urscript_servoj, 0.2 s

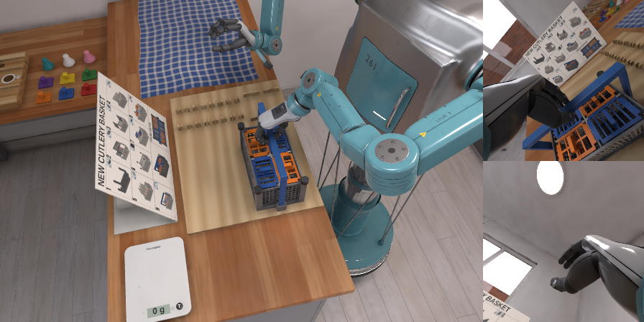R joints 47 81 -103 115 -91 -95 146, 404 -387 314, 100 0 0, 0 0 100, 33, tips 15 23 124, 21 70 125, 4 71 126. L joints 83 7 -100 109 40 -81 93, 394 -71 196, 2 -3 -100, -96 28 -2, 13, tips 16 -33 124, 22 -60 125, 5 -61 125. Torso joints 498. Base. Camera 731 475 1027, -23 -51 -83, -88 47 -5
servoj([0.8177, 1.4050, -1.7949, 2.0023, -1.5811, -1.6562, 2.5478]) # right
rq_move(168) # right
set_thumb([0.015, 0.023, 0.124]) # right
set_index([0.021, 0.070, 0.125]) # right
set_middle([0.004, 0.071, 0.126]) # right
servoj([1.4507, 0.1302, -1.7412, 1.8986, 0.6966, -1.4167, 1.6182]) # left
rq_move(221) # left
set_thumb([0.016, -0.033, 0.124]) # left
set_index([0.022, -0.060, 0.125]) # left
set_middle([0.005, -0.061, 0.125]) # left
set_torso([0.498])
set_base([0.000, 0.000, 0.0000])

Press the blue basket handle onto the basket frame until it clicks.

rq_move(169) # right
servoj([1.4404, 0.1272, -1.7479, 1.8935, 0.6844, -1.4126, 1.6221]) # left
rq_move(254) # left
set_thumb([0.018, -0.050, 0.118]) # left
set_index([0.020, -0.049, 0.121]) # left
set_middle([0.005, -0.055, 0.123]) # left
